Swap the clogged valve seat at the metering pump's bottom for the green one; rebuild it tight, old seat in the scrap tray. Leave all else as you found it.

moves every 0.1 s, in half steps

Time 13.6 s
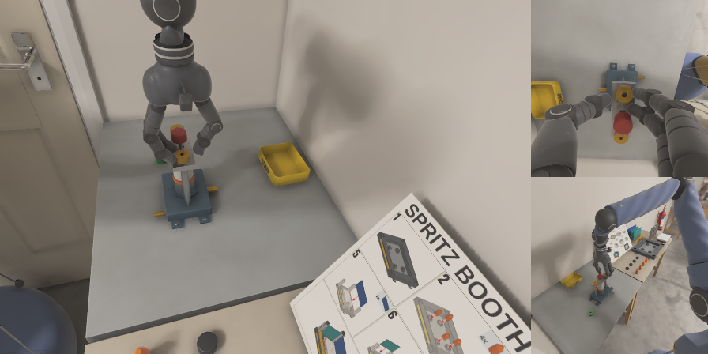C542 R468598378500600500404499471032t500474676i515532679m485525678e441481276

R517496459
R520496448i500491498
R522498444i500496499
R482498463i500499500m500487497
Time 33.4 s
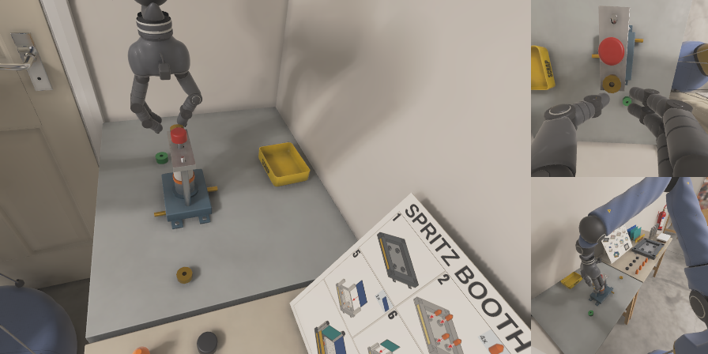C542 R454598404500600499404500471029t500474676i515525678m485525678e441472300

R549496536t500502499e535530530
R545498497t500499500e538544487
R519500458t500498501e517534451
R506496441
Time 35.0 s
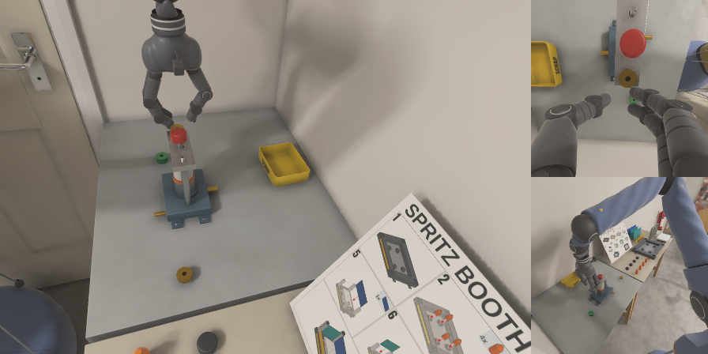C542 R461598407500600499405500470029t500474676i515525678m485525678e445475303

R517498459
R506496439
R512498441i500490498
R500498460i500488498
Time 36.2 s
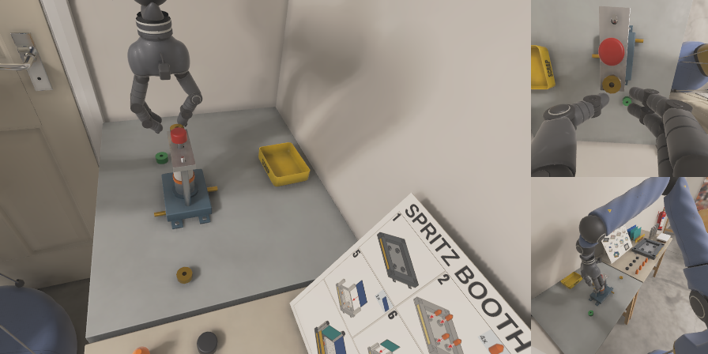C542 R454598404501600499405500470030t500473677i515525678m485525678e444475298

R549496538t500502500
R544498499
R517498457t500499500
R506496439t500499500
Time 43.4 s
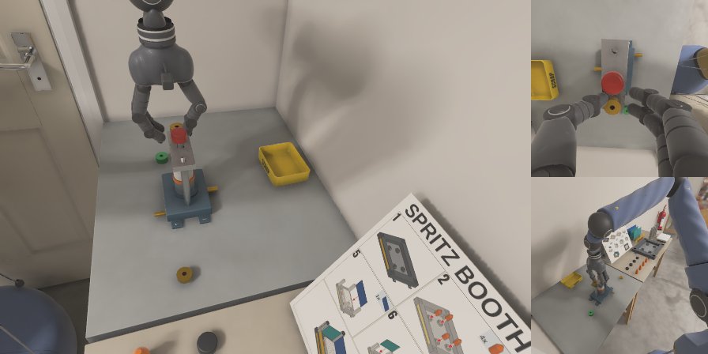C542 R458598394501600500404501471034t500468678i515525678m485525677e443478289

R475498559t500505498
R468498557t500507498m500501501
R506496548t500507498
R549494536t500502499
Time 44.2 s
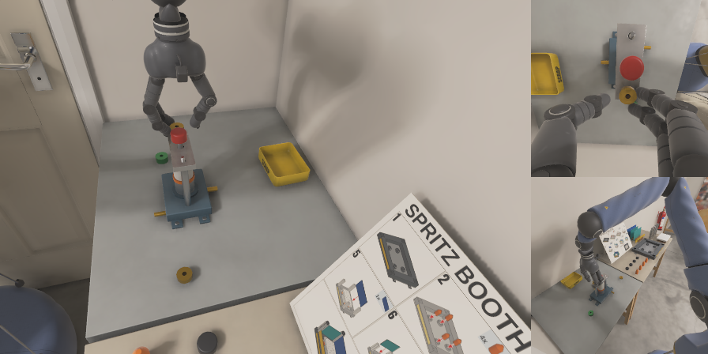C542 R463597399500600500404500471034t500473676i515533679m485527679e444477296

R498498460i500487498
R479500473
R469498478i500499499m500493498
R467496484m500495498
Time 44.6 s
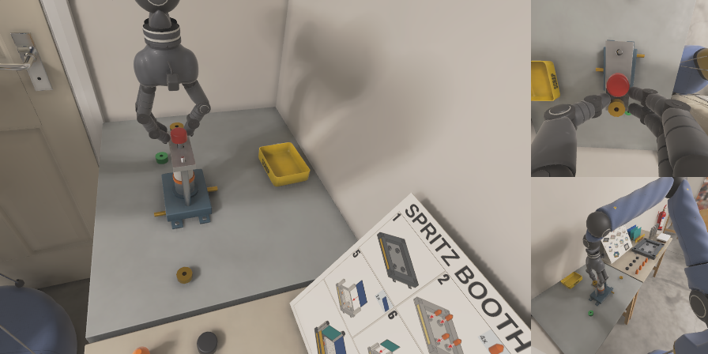C542 R459598393500600500405500470029t500473676i515523678m485526678e443479288

R477496512m500498499
R485498541m500500501
R476498557t500505499m500501500
R468498555t500507499m500501500
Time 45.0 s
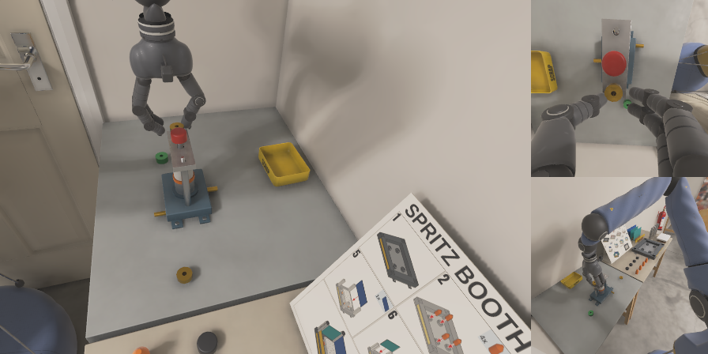C542 R455598401500600500404500470032t500470677i515525678m485525678e443476296

R506496548t500507499
R549494538t500502500
R544498499t500499500
R517500459
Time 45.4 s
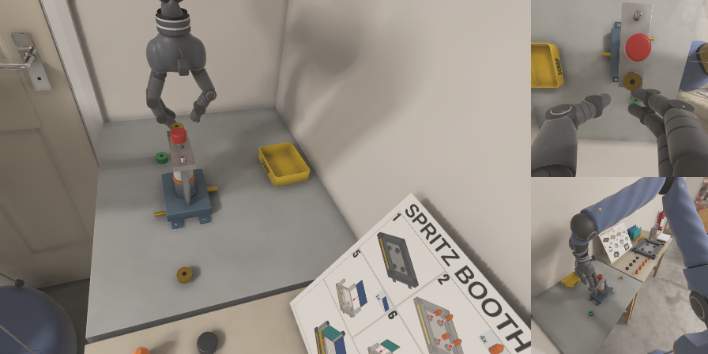C542 R461597407500600500404499470030t500474676i515528678m485526678e444475303

R506496439i500498500
R512498441i500490499
R498498460i500488498
R482500478
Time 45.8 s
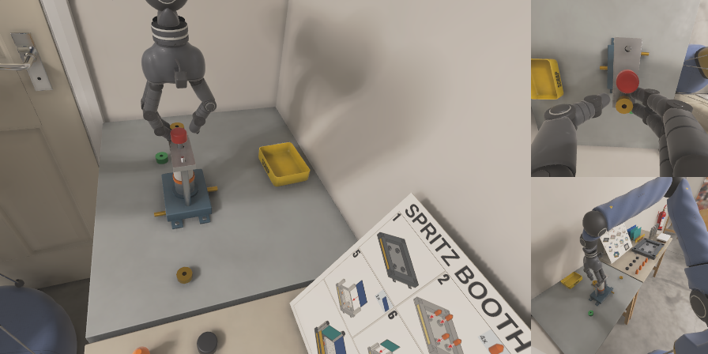C542 R462597395500600501404500470032t500473677i515525678m485530679e444478291

R480498502i500498500m500493499
R488498519i500501500
R492498519i500502500m500498500
Ri500502500
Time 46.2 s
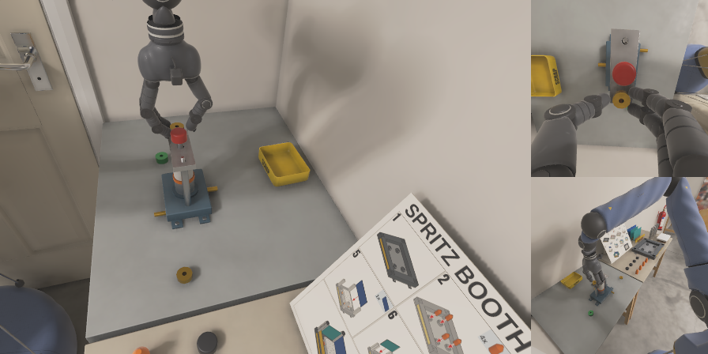C542 R460598398500600500405500470029t500473677i515525678m485525678e443477294

Rm500501500
hold
hold
hold
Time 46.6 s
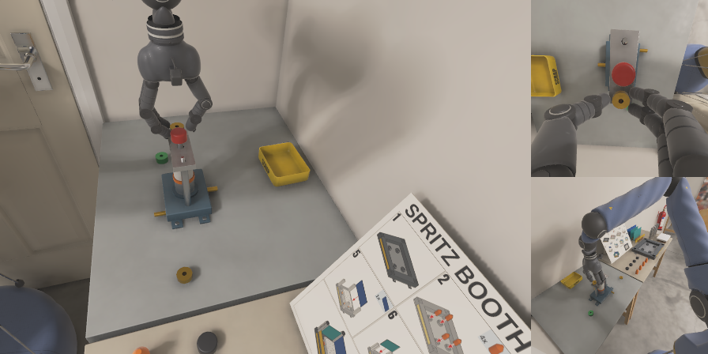C542 R460598398500600500405500470030t500473677i515525678m485526678e443477293

hold
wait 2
Rt500503500i500497500m500497500
Rt500505500i500496500m500496500
Ri500496500m500496500
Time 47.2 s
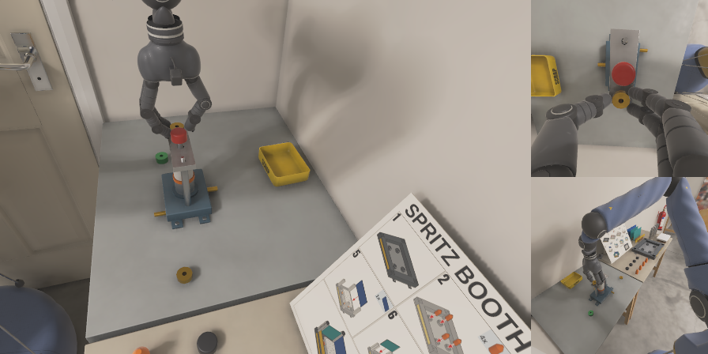C542 R460598398500600500405500470026t500475676i515524678m485524678e443477294

Rt500505500i500496500m500496500
Rt500505500i500495500m500496500
Rt500499500i500501500m500496500
Rt500499500i500501500m500495500
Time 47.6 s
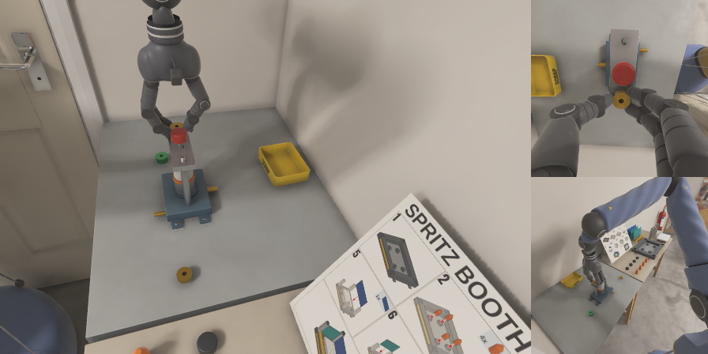C542 R460598398500600500405500470020t500478677i515521678m485520678e443477294

Rt500504499i500497499m500499500
Rt500510497i500493498m500497498
hold
Rm500495498
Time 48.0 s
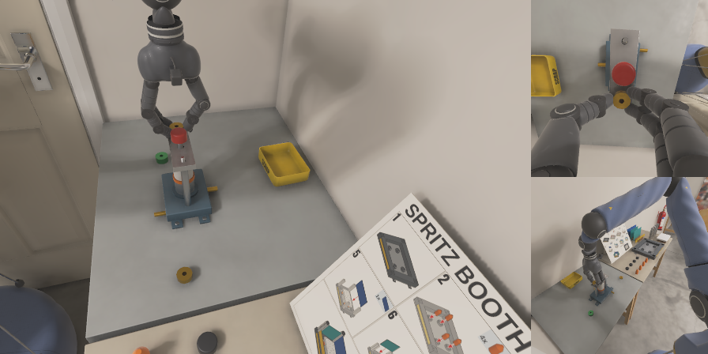C542 R460598398500600500405500470018t500480676i515521678m485520678e443477294

Rt500508497i500493498
R496494499
R498490499
R498486499
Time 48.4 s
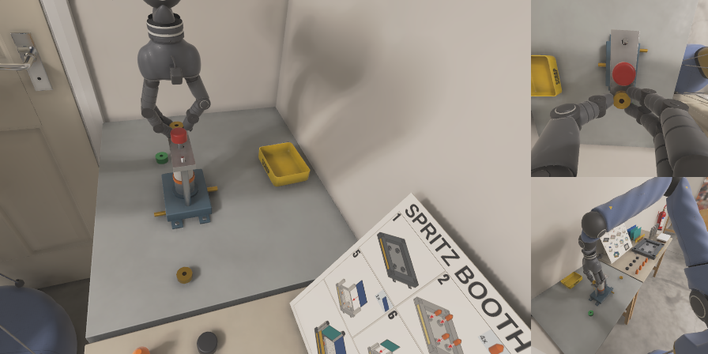C542 R460597398500600500405500470017t500480676i515521678m485519678e443476293

R496482499
R497480503
R501484517
R506492533t500509497i500492498m500494498
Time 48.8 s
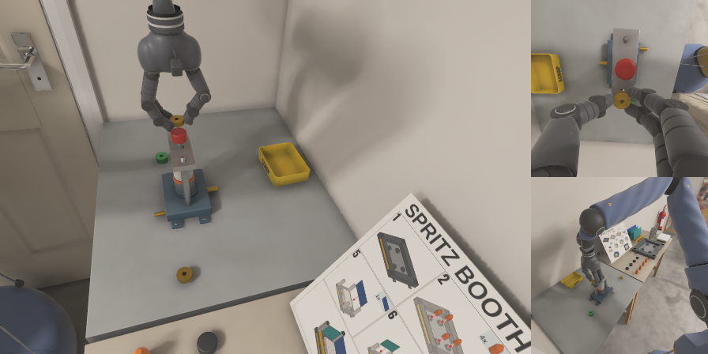C542 R461594400500600500405500470017t500480676i515521678m485519678e442475295

R513502552t500510496i500491497m500493497
R517512566t500511496i500490497m500492497
R518528570
R517546568
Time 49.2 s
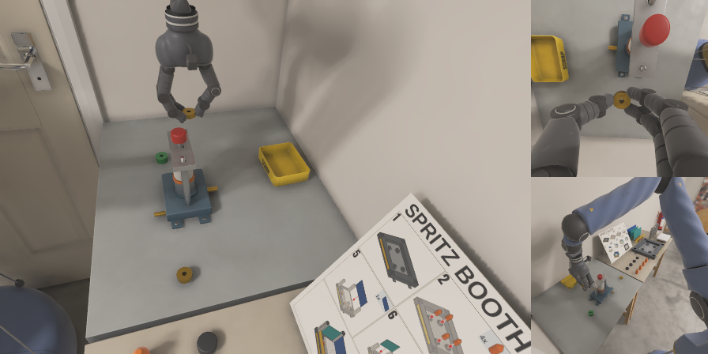C542 R465599414500600499405500470017t500480676i515521678m485519677e444473310

R514566555
R511580545e544546555
R507590531e562574536
R504592520e561578525
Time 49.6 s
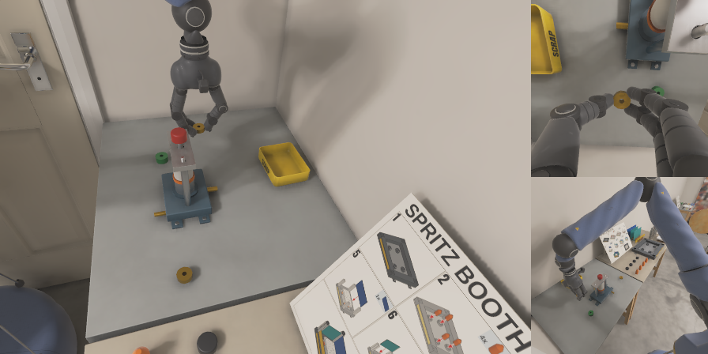C542 R467618424500600499404500470017t500480676i515521678m485519677e453482324

R501584509e543560522
R498570506e528544519
R496554501
R496542499
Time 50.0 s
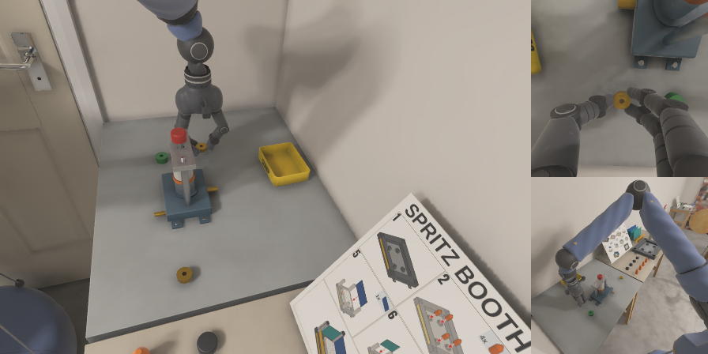C542 R468633425500600500405500470017t500480676i515521678m485519677e459492329

R496528499
R498518499
R498508499
hold
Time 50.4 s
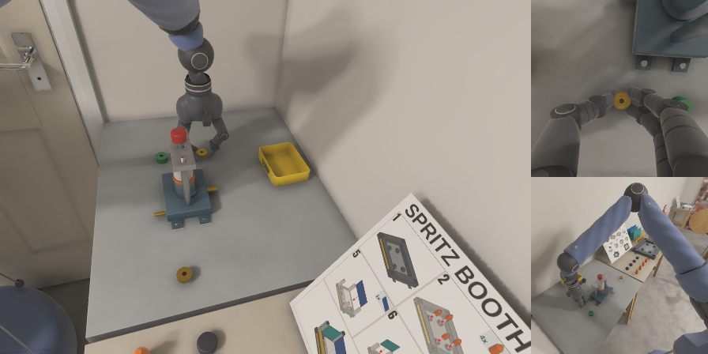C542 R468637425500600500404500470017t500480676i515520678m485519677e461494330

hold
Rt500509497i500492497m500494498
Rt500503499i500497499m500498499
Rt500499500i500501500m500501500
Rt500498500i500502500m500502500
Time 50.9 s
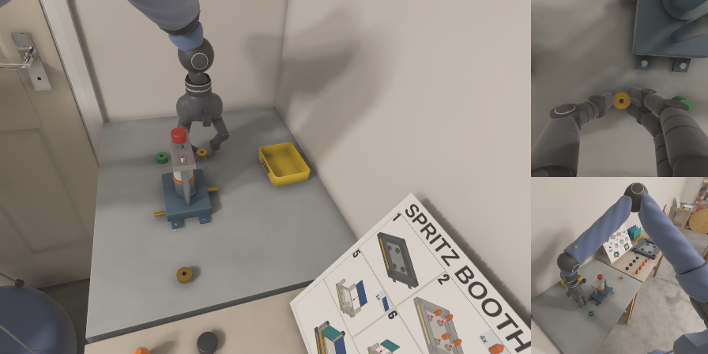C542 R468637425500600500404500470019t500479677i515521678m485520678e461494330

Rt500497500i500503500m500503500
Rt500496500i500504500m500504500
Rt500487500i500512500m500513500
Rt500479500i500520500m500516501
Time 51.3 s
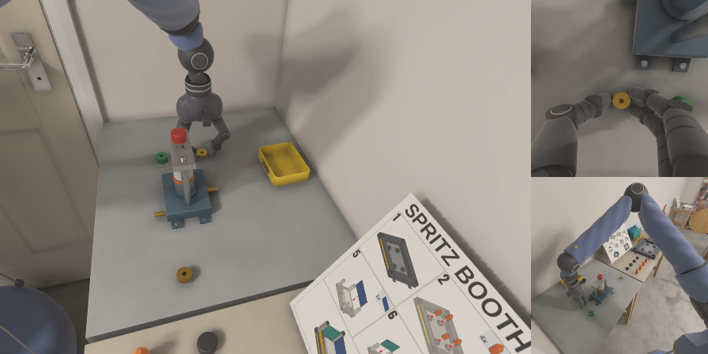C542 R468637425500600500404500470034t500471677i515528678m485528678e461494330

Rt500480499i500521499
Rt500491499i500518499m500509500
Rt500499500i500506500m500506500
Rt500503501i500496501m500506500
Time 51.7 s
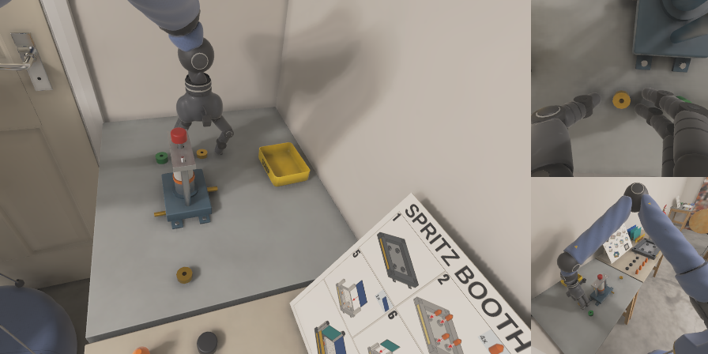C542 R468637425500600500404500470062t500458676i515546677m485538678e461494330

Ri500493501
Ri500494500
Rt500501500i500495500m500500501
Ri500496500m500498500
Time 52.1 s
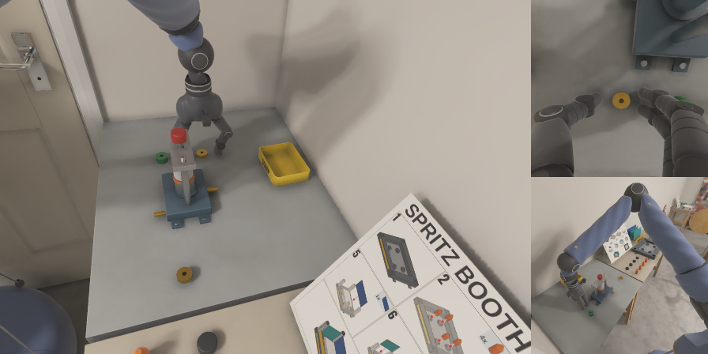C542 R468636425500600500404500470058t500460677i515539678m485541678e461494330

hold
Ri500499500m500497500
R498496499i500501500m500497500
R498490499i500501500m500497500
R496480499m500499500
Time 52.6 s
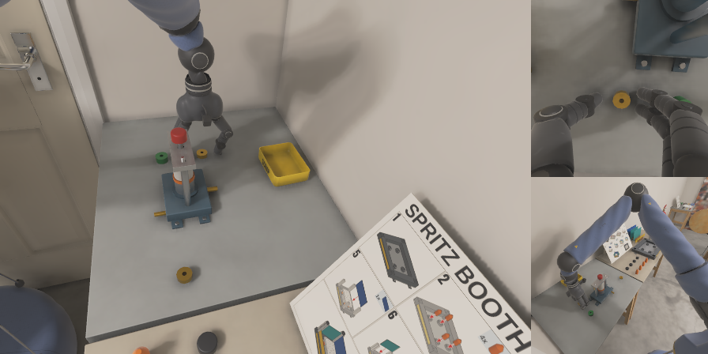C542 R468636425500600500404500470056t500460677i515538678m485538678e461494330

R496462499
R496444499
R496422492
R496406486
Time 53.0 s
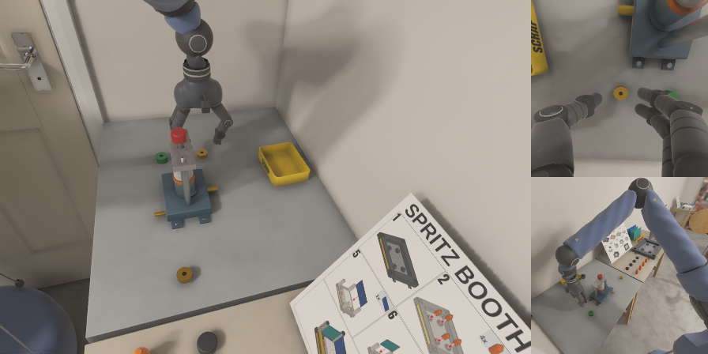C542 R468625424500600500405500470056t500460677i515538678m485538678e457489325

R494398477
R492398466e476470449
R489404453
R491410441
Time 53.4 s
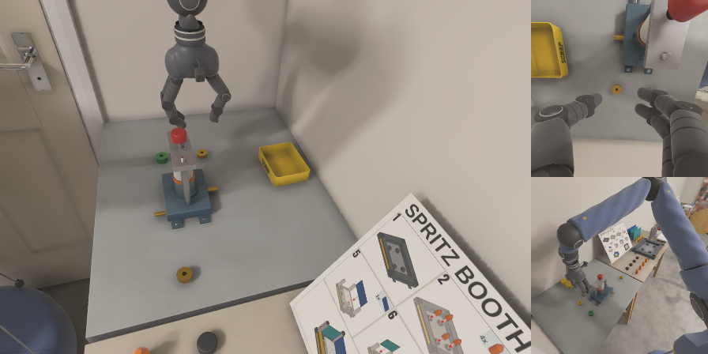C542 R466603417500600501405501470056t500460677i515538678m485538678e451481312

R488422429
R485432420
R486448416
R487462419
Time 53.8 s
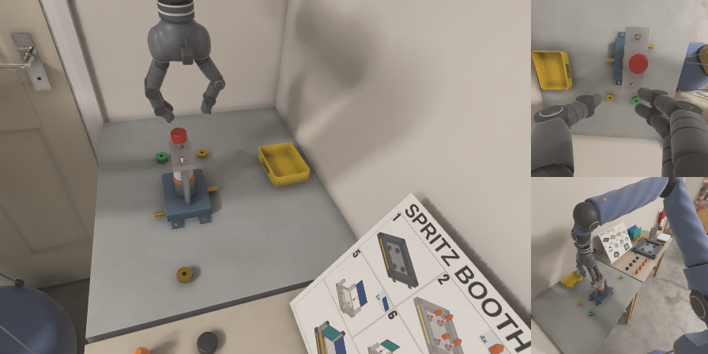C542 R465590403500600501405501470056t500460677i515538678m485538678e445479293

R488480431e479502439
R489496442e471490458
R493508462e482492476
R494518479
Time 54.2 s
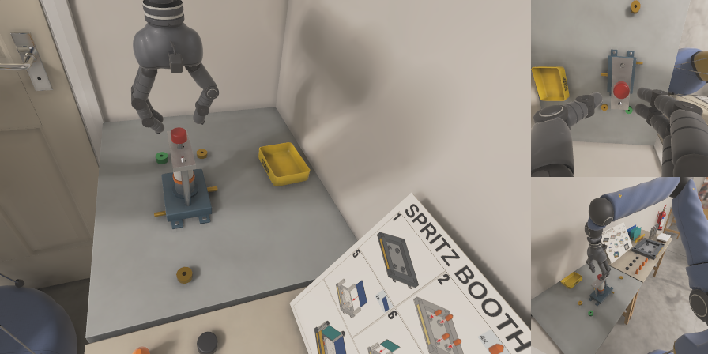C542 R463587388500600501405500470056t500460677i515538678m485538678e440478282

R497536491
R499550497
R498550499
R496546499
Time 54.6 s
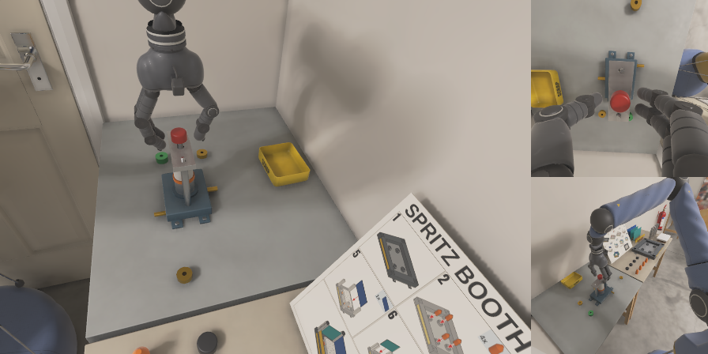C542 R463598387500600500405500470056t500460677i515538678m485538678e444482282

R496534499
R496522499
R496508499
hold
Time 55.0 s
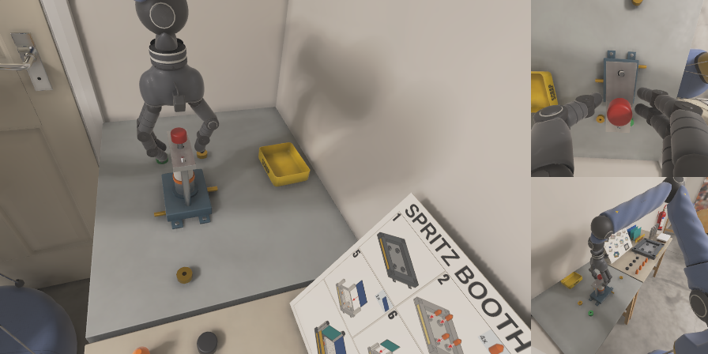C542 R463604386500600500405500470056t500460677i515538678m485538678e446485283

R497496501
hold
hold
hold
Rt500505500i500495500m500495500
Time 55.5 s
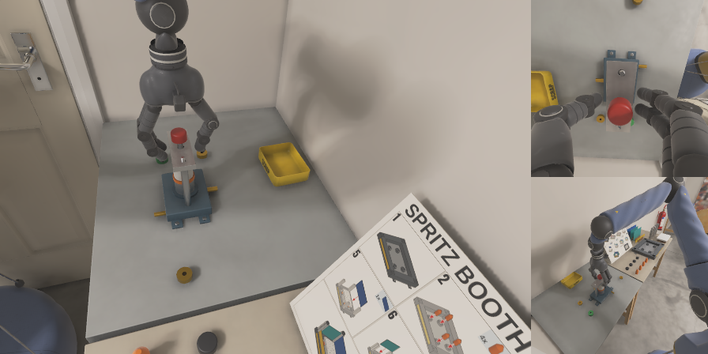C542 R463603387500600500405500470056t500460677i515538678m485538678e446485283

hold
Rt500505500m500495500
Rt500505500i500495500m500495500
Rt500505500i500495500m500495500
